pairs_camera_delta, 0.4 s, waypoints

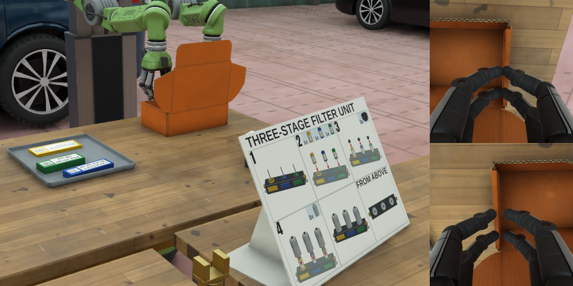R -184 -149 1872, -3 94 33, 79 -18 58, 9, tips 19 -14 147, 18 11 147, -18 9 147, -18 -12 147. L -13 -188 1999, -3 94 33, 80 -18 58, 0, tips 19 8 146, 18 -5 147, -18 -8 146, -18 5 147. Base. Camera 602, 3 -94 -33

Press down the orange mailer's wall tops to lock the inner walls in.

R: position x=+0 y=+2 z=+1 grip=-9 thumb thumb_x=+0 thumb_y=+8 thumb_z=+0 index index_x=+0 index_y=-8 index_z=+0 middle middle_x=+0 middle_y=-5 middle_z=+0 ring ring_x=+0 ring_y=+8 ring_z=+0 | L: position x=+0 y=+2 z=+1 thumb thumb_x=+0 thumb_y=-2 thumb_z=-1 index index_x=+0 index_y=+4 index_z=-2 middle middle_x=+0 middle_y=+4 middle_z=-2 ring ring_x=+0 ring_y=-4 ring_z=-2 | base forward=+0 left=+0 turn_left=+0.0
